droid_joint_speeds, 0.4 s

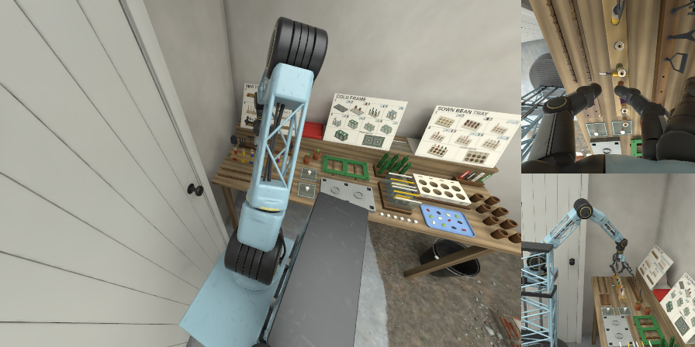R joints 83 35 23 102 -13 47 36, 349 -597 195, 4 3 -100, 0 -100 -3, 22, tips 0 -24 176, 30 125 157, 0 21 178, -30 125 157. Torso joints 565. Base. Head -63 49. Camera -25 134 873, 30 -59 -75, -89 -45 0

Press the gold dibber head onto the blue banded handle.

[-0.30, 0.00, -0.44, 0.09, 0.32, -0.21, 1.34, 0.86, 0.000, 0.000, 0.000, 0.000, 0.000, 0.000, 0.000, 0.000, 0.000, 0.000, 0.000, 0.000, -0.001, 0.000, 0.000, 0.000, 0.00, 0.00]
